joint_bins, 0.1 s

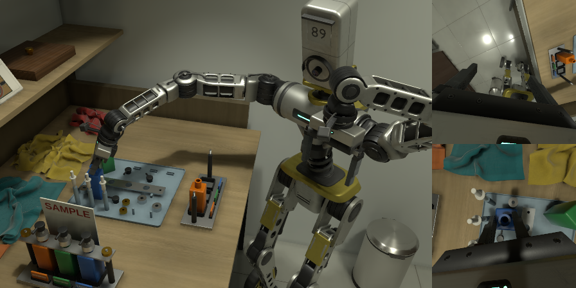R joints 92 49 -109 53 -98 56 44, 623 -499 133, 39 -26 -88, -56 -83 0, 34. L joints 154 44 -123 95 -46 103 -136, 370 236 443, 0 0 -100, 0 -100 0, 110. Torso joints 439. Base. Camera 1058 590 977, -57 -61 -55, -74 67 4

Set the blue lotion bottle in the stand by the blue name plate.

128 128 128 128 128 128 128 44 128 128 128 128 128 128 128 255 128 128 128 128
